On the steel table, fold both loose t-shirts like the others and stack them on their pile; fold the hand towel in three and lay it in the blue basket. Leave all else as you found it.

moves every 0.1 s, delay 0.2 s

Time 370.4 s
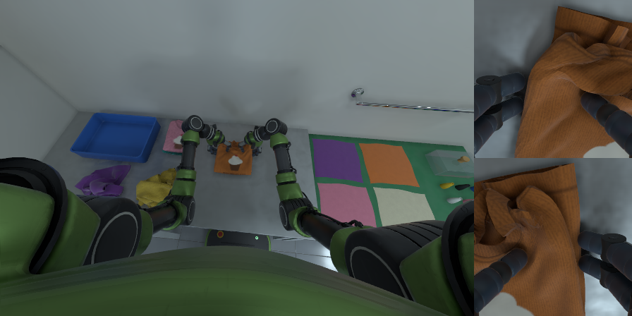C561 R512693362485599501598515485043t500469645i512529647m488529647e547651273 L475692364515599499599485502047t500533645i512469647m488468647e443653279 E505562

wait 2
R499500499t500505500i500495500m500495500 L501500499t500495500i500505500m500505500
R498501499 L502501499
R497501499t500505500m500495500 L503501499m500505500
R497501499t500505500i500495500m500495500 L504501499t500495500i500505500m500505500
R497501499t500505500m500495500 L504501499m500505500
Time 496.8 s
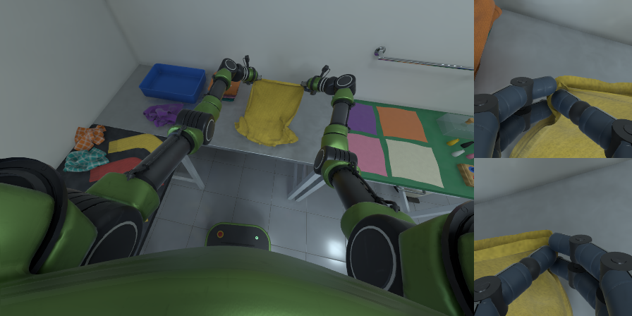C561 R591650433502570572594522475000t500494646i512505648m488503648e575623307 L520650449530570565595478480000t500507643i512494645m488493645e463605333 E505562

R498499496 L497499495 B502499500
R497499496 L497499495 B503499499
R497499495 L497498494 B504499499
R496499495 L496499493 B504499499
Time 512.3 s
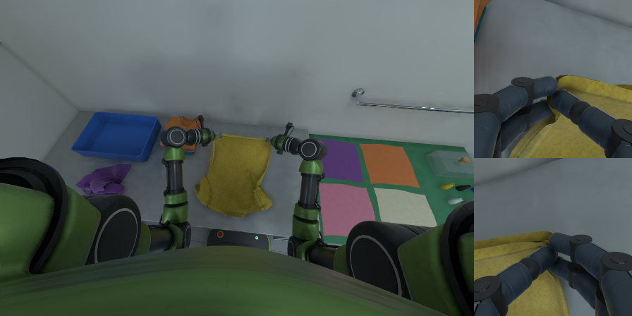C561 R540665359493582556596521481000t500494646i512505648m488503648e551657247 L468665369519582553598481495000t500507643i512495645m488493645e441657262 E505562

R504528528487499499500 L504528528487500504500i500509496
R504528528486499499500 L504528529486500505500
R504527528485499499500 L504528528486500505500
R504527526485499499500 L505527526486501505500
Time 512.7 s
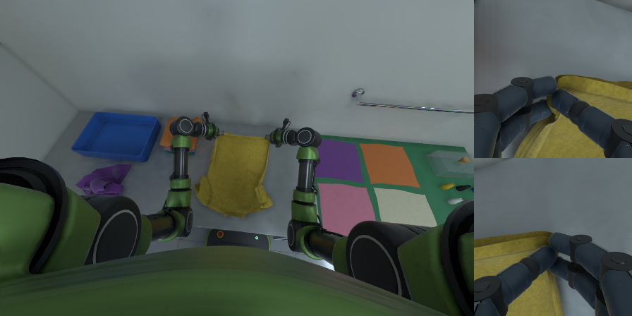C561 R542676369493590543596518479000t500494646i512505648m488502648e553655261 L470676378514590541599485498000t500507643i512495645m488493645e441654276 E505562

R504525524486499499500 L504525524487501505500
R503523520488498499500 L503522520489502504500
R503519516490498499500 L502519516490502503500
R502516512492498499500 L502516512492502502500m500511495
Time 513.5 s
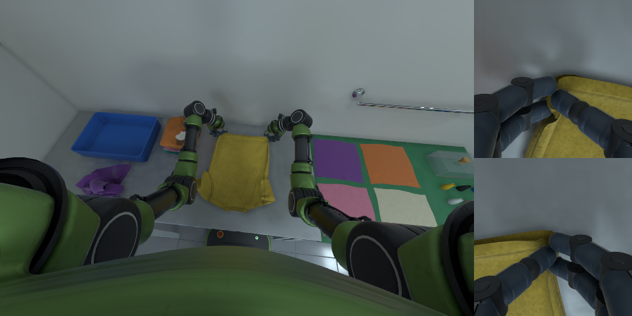C561 R544691381493598517597511478000t500494646i512505648m488502647e555647283 L472691391506599515600494497000t500507643i512495645m488493645e444646297 E505562

hold
hold
hold
hold
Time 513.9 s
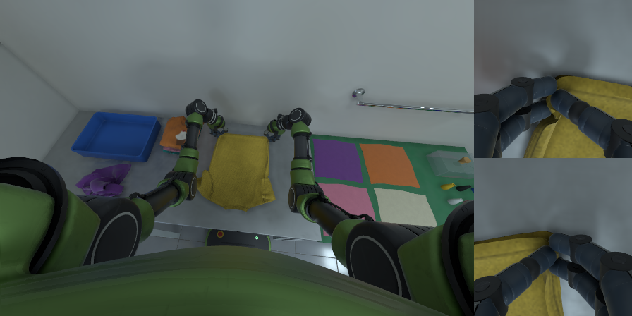C561 R545692382494599515597510478000t500494646i512505648m488502647e555646284 L472692392506599513600495497000t500507643i512495645m488493645e444645299 E505562

hold
R501500499 L501500501
hold
hold
L500500500
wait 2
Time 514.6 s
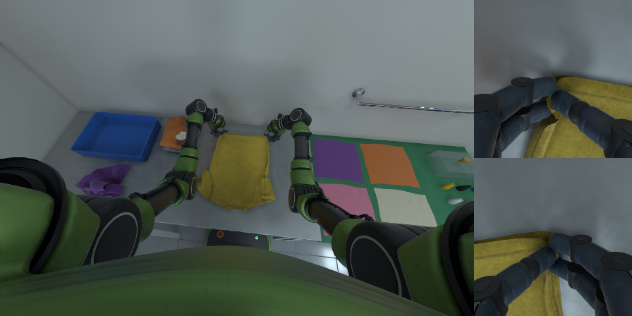C561 R545692382494599515597510478000t500494646i512505648m488502647e555646284 L473693392506599513600495497000t500507643i512495645m488493645e444645299 E505562

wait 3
R502499499t500517491i500485492m500486493 L498500499t500490495i500507497m500509496
R503500499t500506495i500495495m500498496 L496500499t500499498i500499499m500501498
R506500499t500490499i500510498m500513499 L493500499t500511501i500488501m500490500
R509501498t500482500i500517499m500516499 L491500500t500517503i500483502m500484502
R511500498t500481501i500518500m500520500 L490500500t500517503i500485502m500485502
R512500498t500489501i500511501m500513501 L489500500t500509501m500491501
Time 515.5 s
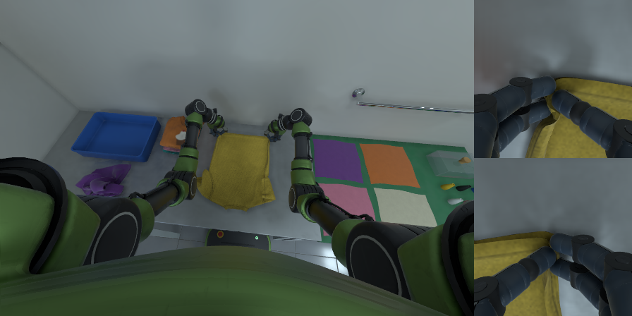C561 R546693382494599515597510478000t500493644i512507646m488505646e556646284 L472693392506599513600495497001t500509643i512492645m488491645e444645299 E505562

R513499498t500497500i500504500m500506500 L489499500t500503500
R514499498 L489499500
R512497497m500501500 L492497500
R509493497 L495493499
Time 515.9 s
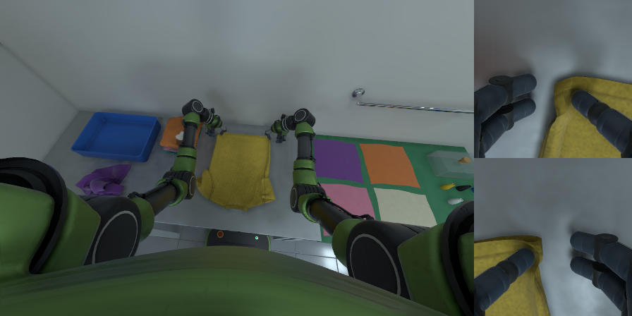C561 R550693382494599515597510478030t500476645i512523646m488522646e557646284 L467693393506599513600495497030t500525645i512477647m488477646e442645299 E505562

R505485496 L498485498
R503479496 L500479496
R502477496 L501477496
R501479496 L501480496
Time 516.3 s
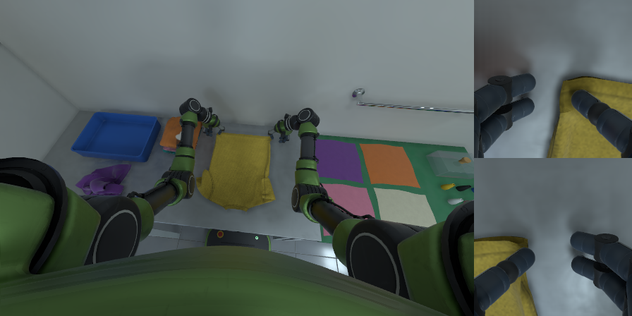C561 R553690381494599515597510478030t500476645i512523646m488523646e558646284 L466690393506599513600495497030t500525645i512477647m488477646e442645299 E505562

R500486497 L501486497
hold
hold
hold
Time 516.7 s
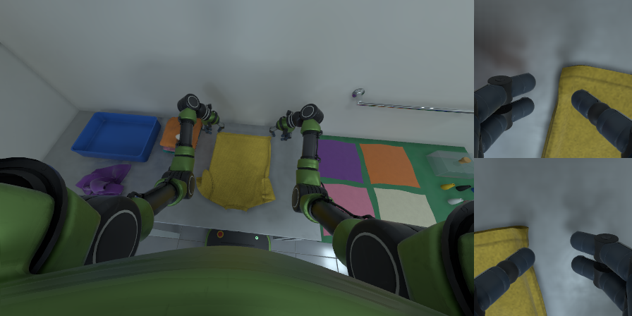C561 R554684380494599515597510478030t500476645i512523646m488523646e558646284 L466684392506599514600495497030t500525645i512477647m488477646e442645299 E505562

hold
R500498497 L501499499
R500497495 L504498499
R500496490499499500500 L508496498
R500494485 L513495497
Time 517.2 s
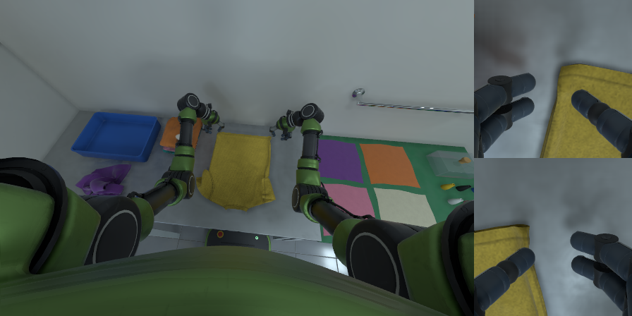C561 R554683380494599515597510478030t500476645i512523646m488523646e558646284 L466684392506599513600495497030t500525645i512477647m488477646e442645299 E505562

R499492479 L518494497500501501500
R499490474499500501500 L523493496
R498488468 L528491496
R498487463498500500500 L533491495500501500500
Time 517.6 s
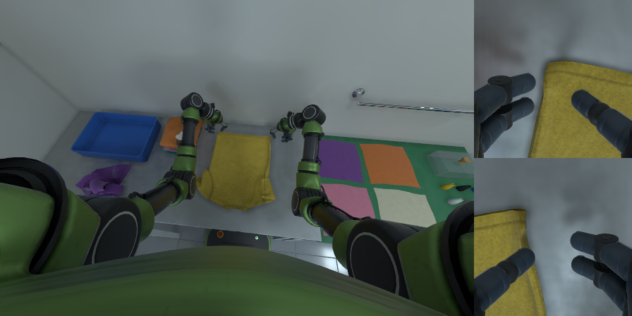C561 R553681375493599514597510479030t500476645i512523646m488523646e558647281 L471682391505599513600495496030t500525645i512477647m488477646e444645299 E505562

R496487458497499500500 L538491495499502500500
R495487455 L541491495
R494489453497499500500 L543492495499502500500
R494490453 L544494494500502500500
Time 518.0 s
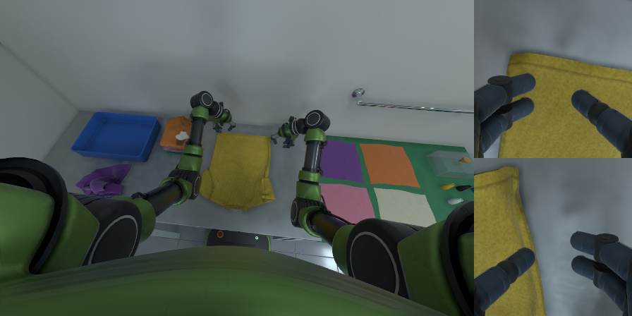C561 R552677360493599512597510479030t500476645i512523646m488523646e556652270 L484679389505599512600496495030t500525645i512477647m488477646e449644300 E505562

R493492453497500500500 L544496494500502500500
R493494453497500501500 L544497494500502500500
R491497454497499501500 L544498494500502500500
R490499454497499500500 L544500494499502501500
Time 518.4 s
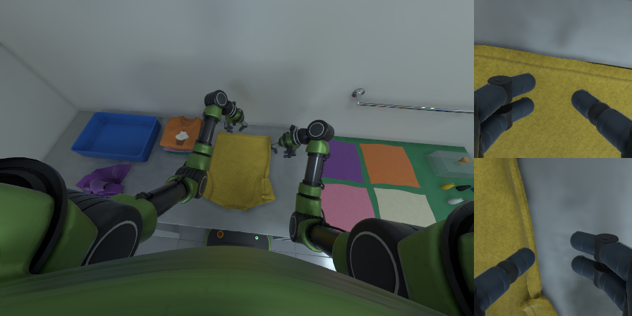C561 R549674344493599510597509479030t500476645i512523646m488523646e554655258 L499678388505599512600496492030t500525645i512477647m488477646e455642301 E505562

R487501455497499500500 L544502494
R485502455497500500500 L544503495499502501500
R482503456497500501500 L543504495
R480504456497500501500 L543505495500502501500
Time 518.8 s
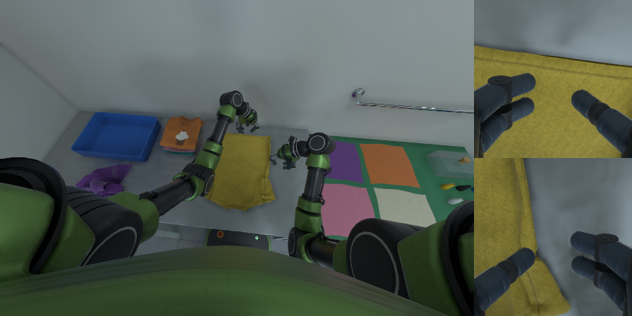C561 R545674329492600506597509479030t500476645i512523646m488523646e551657245 L515678386503599510600498490030t500525645i512477647m488477646e462639303 E505562

R479505458 L541506495500501501500
R479506461498500500500 L539507495499501501500
R480506467498500500500 L534507495499501501500
R482506471498500500500 L529506496
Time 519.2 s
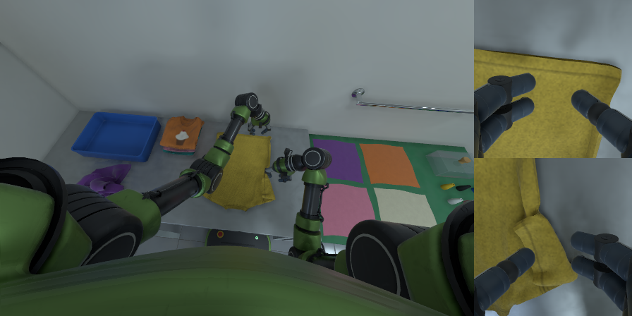C561 R538676315492600504597509479030t500476645i512523646m488523646e549657231 L529681384502600509599499489030t500525645i512477647m488477646e469636305 E505562

R485506477 L523506496500501500500
R488505481 L518504497500501500500
R491504486499500501500 L513503498
R494502491 L508502499
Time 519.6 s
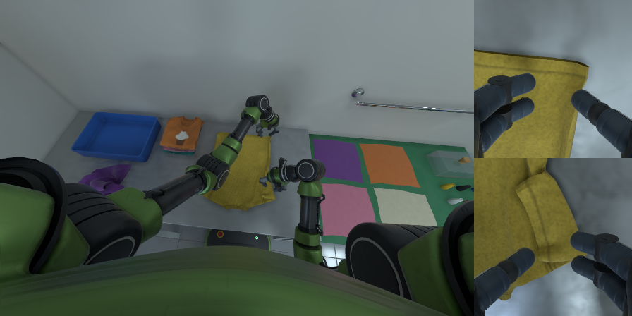C561 R532678307492600502597508479030t500476645i512523646m488523646e549655221 L538683383501600509599500488030t500525645i512477647m488477646e474632307 E505562

R496501495 L504501499
hold
hold
hold
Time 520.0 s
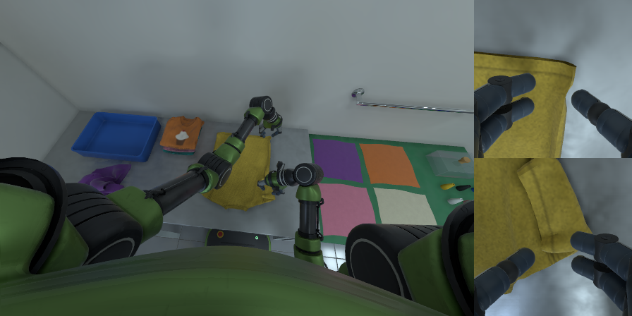C561 R531679304491600501597509479030t500476645i512523646m488523646e549654219 L540684383501600509599500487030t500525645i512477647m488477646e475631307 E505562

R498502498500500498500 L500501499
R496505497500500496500 L500503499
R494511496499500494500 L500507499499500500500
R492515495499500491500 L500511499
R492519495499500490500 L500514499499500500500
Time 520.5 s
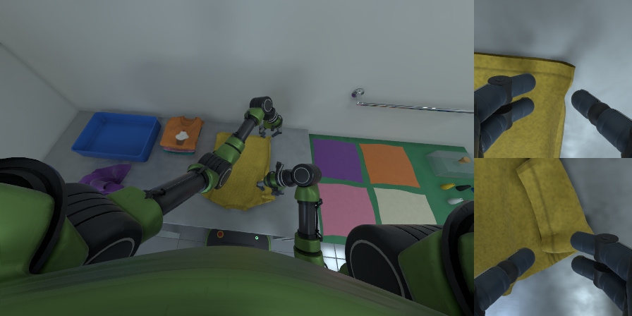C561 R530680304495600501598505479030t500476645i512523646m488523646e550654218 L540685383501600508599500487030t500525645i512477647m488477646e475631308 E505562

R493521495499500489500 L500515499499500500500
R495522496499500492500 L500515499498500500500
R497521498500500495500 L500514498
R499516499 L500511499
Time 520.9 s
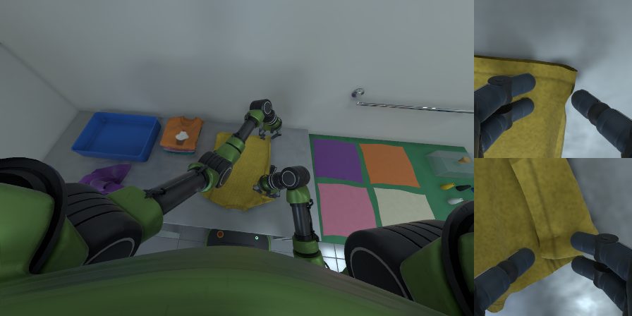C561 R528687303507600499597493479030t500476645i512523646m488523646e553654217 L541690382501600506599500487030t500525645i512477647m488477646e476630308 E505562

R500511499 L500508499
R500506499
L500502499
hold
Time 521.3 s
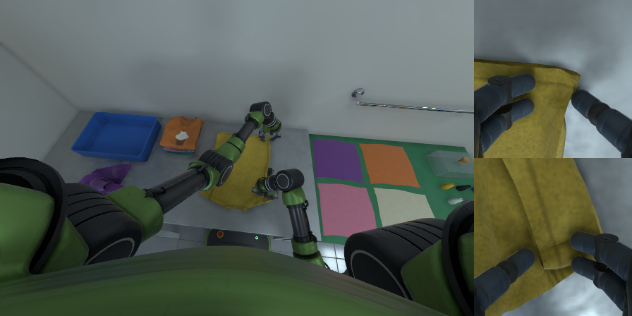C561 R528692303508600499597492479030t500476645i512523646m488523646e554654216 L541693383501600506599500487031t500525645i512477647m488477646e476629309 E505562

Lm500500501
hold
Lm500501501
Rt500504500i500496500m500496500 L498502498t500495500i500505500m500505500
R497500500 L497502499
R496500500t500504500i500496500 L496502499t500495500i500505500m500505500
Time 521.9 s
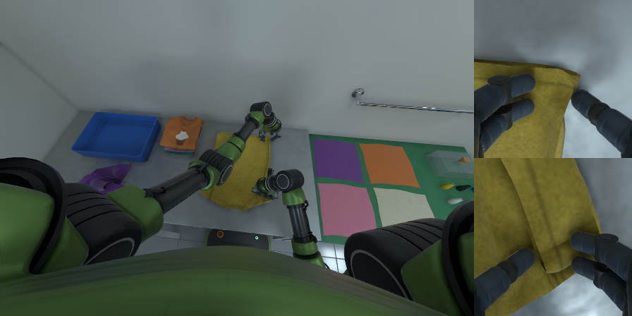C561 R528692303508600499597492479028t500477645i512522646m488522646e554654216 L541693383500600506599500487028t500524645i512478647m488478646e477629310 E505562

R494500500t500504500i500496500m500496500 L495502499t500495500i500505500m500504500
R494500500t500504500i500496500 L495501499t500495500i500505500m500504501
R494501501t500504500i500496500m500496500 L494501499t500495500i500505500m500503501
R494501501t500504500i500496500m500496500 L494501499t500495500i500505500m500503501
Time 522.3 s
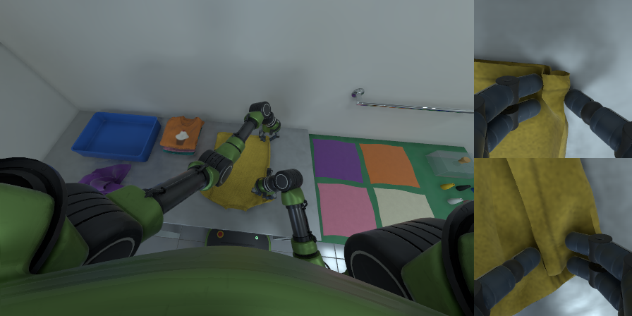C561 R527693303508600499597492479020t500481645i512518646m488518646e554654217 L540693383501600506599500487017t500518645i512483647m488483646e476629309 E505562

R495500501t500504500i500496500m500496500 L494502499t500495500i500505500m500504501
R496500500t500504500i500496500m500496500 Lt500495500i500505500m500503501
Rt500504500i500495500m500496500 Lt500495500i500505500m500503501
Rt500504500i500495500m500496500 Lt500495500i500505500m500504501
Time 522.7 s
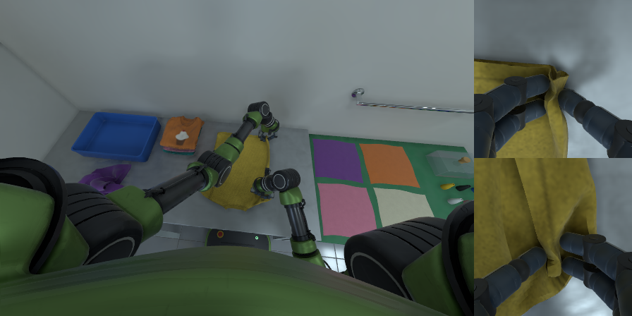C561 R525693303508600499597492479009t500487645i512513646m488513646e555654218 L539693383501600506599500487004t500511645i512490647m488490646e475630309 E505562

Rt500504500i500495500m500496500 Lt500495500i500505500m500504501
Rt500504500i500495500m500496500 Lt500494500i500506500m500504501
Rt500505500i500494500m500495500 Lt500498499i500507499m500502500
Rt500506500i500493499m500495500 Lt500495498i500504498
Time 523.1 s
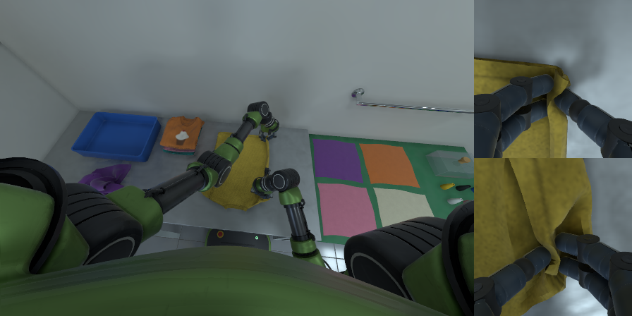C561 R525693303508600499597492479003t500490646i512510647m488510647e555654218 L538693383501600506599500487000t500509647i512492648m488493647e475630309 E505562

Rt500501499i500495499m500494499 Lt500489495i500508496m500507497
Ri500497499m500492499 Lt500483492i500512494m500511495
Ri500497498 Lt500480490i500515493m500513494
Rm500492499 Lt500481491
R499501499t500509497i500492497m500494497
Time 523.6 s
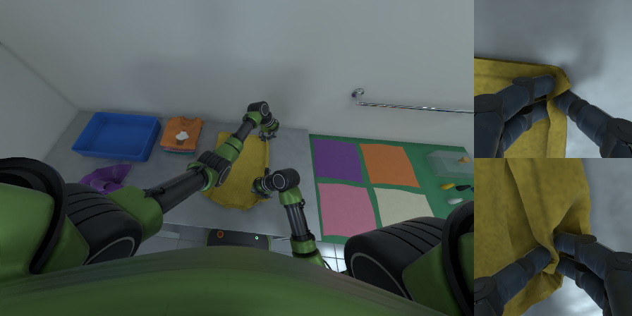C561 R525693303508600499597492479002t500489647i512509648m488508648e555654218 L538693383501600506599500487000t500508647i512494647m488494646e475630309 E505562

Rt500514494i500488495m500490494
Rt500518492i500486494m500487493
Rt500517492
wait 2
R500499500 L498501499
R501497499
R503493499500500501500 L497499499500500499500
